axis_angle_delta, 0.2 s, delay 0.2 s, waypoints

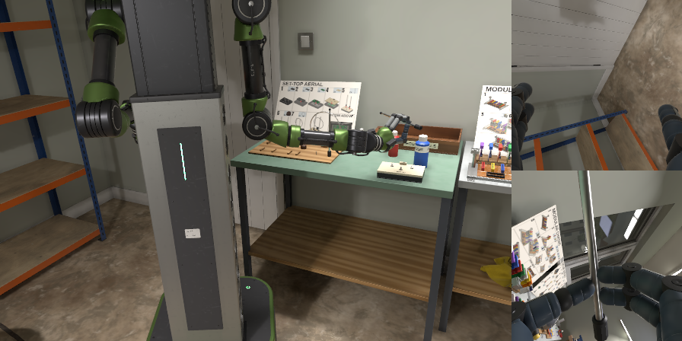R 160 -763 953, 35 -83 43, -22 37 90, 2, tips 0 -11 128, 12 9 130, -12 9 130. L 315 222 882, 87 0 -50, -50 0 -87, 126, tips 0 75 145, 12 -74 147, -12 -74 147. Base. Camera -1258 -238 1367, 93 3 -37, 1 -100 -6

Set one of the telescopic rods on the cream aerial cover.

right position: -0.9 -2.0 -3.3; rotation: 0.41 -0.91 0.01 41.5; gripper: 0.0; thumb: 0.0 0.7 -0.4; index: 0.0 -0.6 -0.3; middle: 0.0 -0.6 -0.3
left position: 0.0 0.0 0.0; rotation: 0.98 -0.17 -0.05 0.3; thumb: 0.0 0.0 0.0; index: 0.0 0.0 0.0; middle: 0.0 0.0 0.0
base: 0.0 0.1 0.0
